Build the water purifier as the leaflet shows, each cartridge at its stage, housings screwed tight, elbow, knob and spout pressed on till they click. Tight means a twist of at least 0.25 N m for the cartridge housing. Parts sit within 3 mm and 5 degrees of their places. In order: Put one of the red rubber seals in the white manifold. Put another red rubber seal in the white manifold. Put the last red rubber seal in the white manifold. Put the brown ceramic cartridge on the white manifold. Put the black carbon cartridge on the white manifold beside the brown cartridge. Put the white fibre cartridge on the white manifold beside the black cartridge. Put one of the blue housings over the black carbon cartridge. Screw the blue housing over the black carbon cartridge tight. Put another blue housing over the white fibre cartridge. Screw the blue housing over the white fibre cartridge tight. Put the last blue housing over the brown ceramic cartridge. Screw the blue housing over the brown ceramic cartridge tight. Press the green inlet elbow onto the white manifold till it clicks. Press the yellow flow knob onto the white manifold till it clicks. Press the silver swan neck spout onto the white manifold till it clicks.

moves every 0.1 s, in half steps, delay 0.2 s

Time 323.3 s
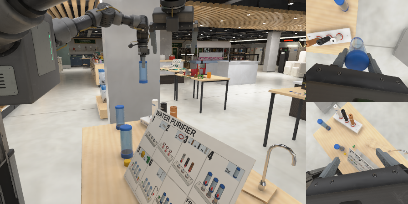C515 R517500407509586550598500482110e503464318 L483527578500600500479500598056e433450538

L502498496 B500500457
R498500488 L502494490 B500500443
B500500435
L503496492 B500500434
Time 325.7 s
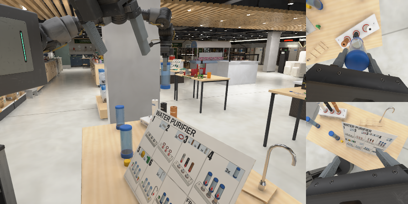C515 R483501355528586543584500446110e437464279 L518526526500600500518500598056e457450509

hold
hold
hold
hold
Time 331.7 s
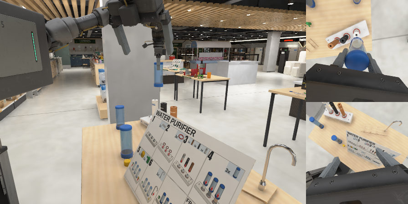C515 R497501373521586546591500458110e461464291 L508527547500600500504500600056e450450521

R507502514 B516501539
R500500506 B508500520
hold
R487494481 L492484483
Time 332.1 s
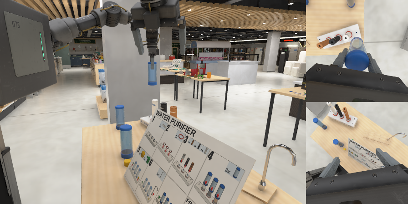C515 R508501391516587548595500469110e480464303 L498528565500600499492501600056e442450531

hold
hold
hold
hold
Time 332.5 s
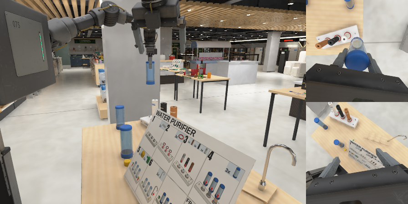C515 R506500390516586548595500470110e481464304 L496526564500600500492500600056e441450531

hold
hold
hold
hold
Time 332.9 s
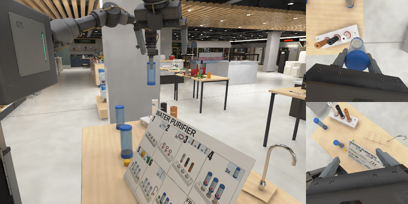C515 R508501392515587548595500469110e481464304 L497528565500600499492501600056e442450531

B498500496
B493500483
B485500466
L496494493 B481501454
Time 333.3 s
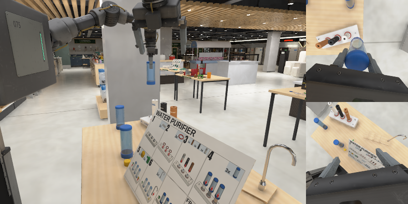C515 R507501390516586548595500469110e481464304 L497527564500600500492500600056e442450531

R491496486 L494488486 B482501456
L498492490 B488500471
hold
R509504515 L506510515
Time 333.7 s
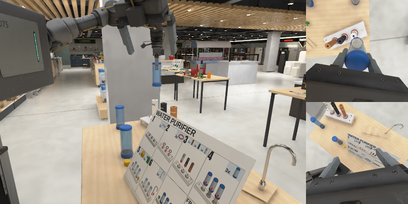C515 R497501374521586546591500459110e462464292 L507527548500600500503500600056e449450522

hold
hold
hold
hold
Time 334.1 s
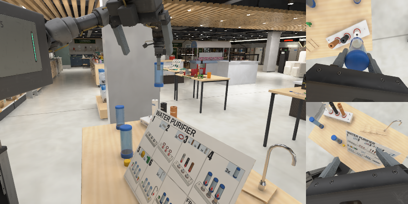C515 R497501373521587545590500457110e459464290 L510528547500600499505501600056e450450520

hold
hold
L502506507
hold
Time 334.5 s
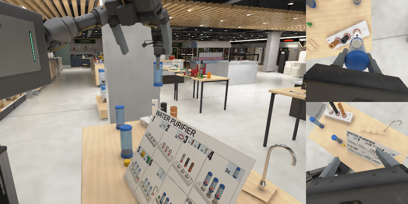C515 R496501372522586546590500457110e460464290 L508526545500600500505500600056e450450521

L498496499 B501500501
B505500511
B511500527
L500502503 B517501542
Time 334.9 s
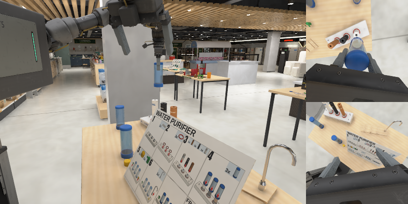C515 R497501373521586545590500457110e460464290 L509527547500600499505501600056e450450521

R507502511 B519501546
R505502512 B515501537
B507500518
R492496489 L494492492
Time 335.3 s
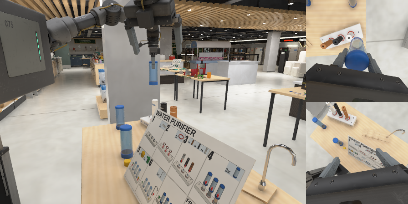C515 R505501386517586548594500467110e476464301 L500527560500600500495500600056e443450529

hold
L496488487
hold
hold
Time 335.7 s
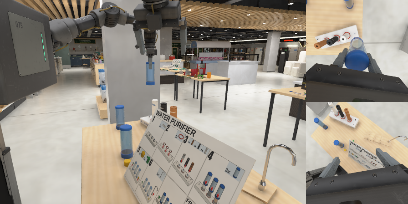C515 R507501391515586548595500470110e482464305 L496527565500600500491500600056e441450532

hold
hold
hold
hold
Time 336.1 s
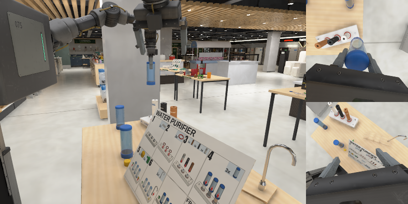C515 R507501391515587548595500470110e481464304 L497528565500600499492501600056e441450531

hold
B498500495
B492500481
B485500464
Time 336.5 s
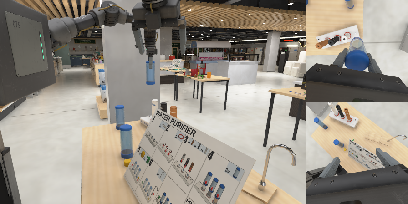C515 R507501390516586548595500470110e481464304 L496526564500600500492500600056e441450531

R493496490 L497492492 B481501453
B482501456
R495498490 B489500473
L500502503
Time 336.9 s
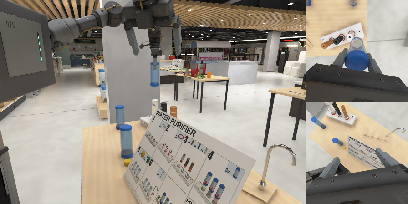C515 R501501380519587546592500462110e468464295 L505528554500600499500501600056e447450524

R511504516 L505512516
hold
hold
L495490491
